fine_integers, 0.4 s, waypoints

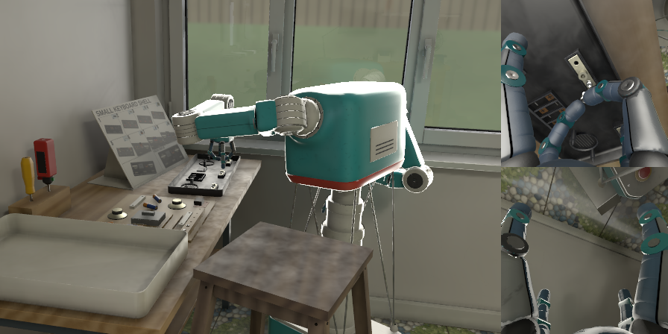R 152 -253 553, -2 2 -100, 99 13 -2, 126, tips 0 -73 123, 72 0 123, 0 72 123, -72 0 123. L 454 133 797, -1 0 -100, -67 -74 0, 4, tips 0 8 111, 76 0 122, 0 -9 111, -76 0 122. Base. Camera -731 1392 1291, 61 -74 -29, -76 -64 3
15216,-25266,55285,-20471,-23394,-40,12610,0,-7257,12321,7238,0,12328,0,7237,12328,-7240,0,12327,45415,13308,79695,29291,-11332,-114,362,0,812,11103,7579,0,12176,0,-890,11063,-7588,0,12159,0,0,0

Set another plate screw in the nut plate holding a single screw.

15220,-25259,55288,-20464,-23386,-31,12610,0,-7253,12323,7235,0,12329,0,7235,12329,-7235,0,12329,46597,11508,78114,28998,-11914,-46,0,0,128,10587,7551,0,12189,0,115,10343,-7605,0,12164,5,3,-1
